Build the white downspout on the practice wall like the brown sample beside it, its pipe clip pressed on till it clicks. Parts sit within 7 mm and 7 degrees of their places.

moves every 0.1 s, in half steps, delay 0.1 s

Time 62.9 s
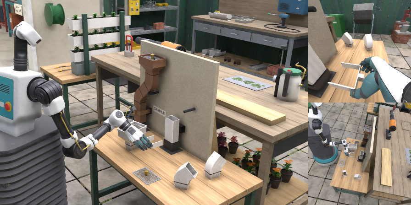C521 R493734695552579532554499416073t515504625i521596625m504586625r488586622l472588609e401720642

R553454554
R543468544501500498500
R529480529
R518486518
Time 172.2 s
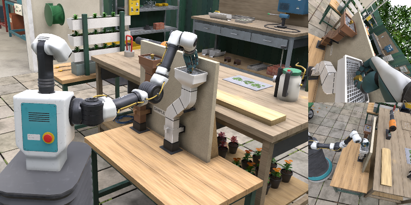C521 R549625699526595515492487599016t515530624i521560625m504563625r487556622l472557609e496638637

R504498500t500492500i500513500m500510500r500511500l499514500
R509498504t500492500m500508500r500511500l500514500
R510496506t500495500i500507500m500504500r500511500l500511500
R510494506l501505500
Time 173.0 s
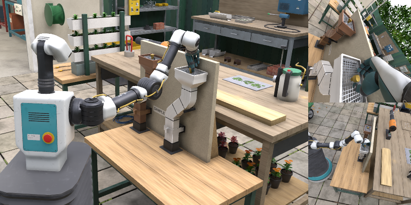C521 R552626701526595514492487599035t515522624i521572625m504571625r487572622l473573609e495634638

hold
hold
R499498497l499502500
Rl498503500
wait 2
R500498496
Rl497503500
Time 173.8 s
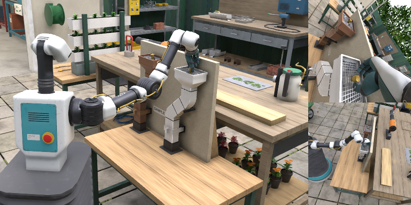C521 R551625702526595515492487599035t515522624i521572625m504571625r487572622l474573609e494634639

hold
R500496496l496503499
hold
R500494494
R501482492
R504466491l495503501
R503448488
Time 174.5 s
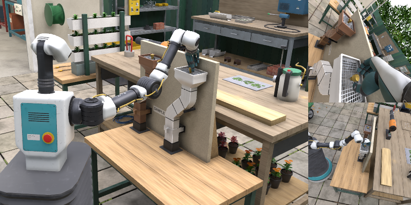C521 R552624701526595514491487599035t515522624i521572625m504571625r487572622l474574608e494633638

R502436486l494503501
R487426479
R470420473t500494500i500506500m500507500r500507500l497508500
R458422470t500482500i500517500m500518500r500517500l502513500
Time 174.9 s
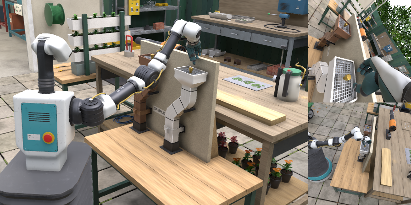C521 R551613698526595515492487599035t515522624i521572625m504572625r487572622l469577609e491620638

R458426470i500516500r500517500l502510500
R465440475r500511500l504505499
R473456480t500496500l502503499
R482472486
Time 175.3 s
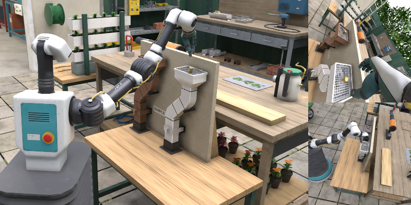C521 R545601694526595515492487599068t515505624i521588625m504589625r487589622l472587610e487611638

R489482491
R492490492
R493492495
hold
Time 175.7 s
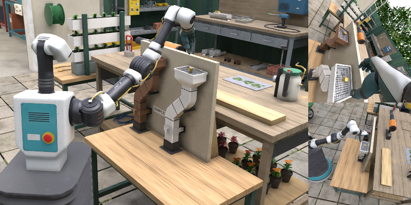C521 R543597692526595514492487599070t515504624i521589625m504589625r487590622l473592608e486609638

hold
hold
hold
hold
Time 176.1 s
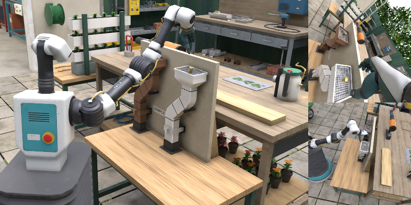C521 R543597692526595514492487599070t515504624i521589625m504589625r487590622l473592608e486609638

hold
hold
hold
hold
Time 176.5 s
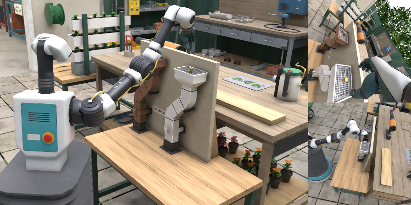C521 R543597692526595514492487599070t515504624i521589625m504589625r487590622l473592608e486609638

done
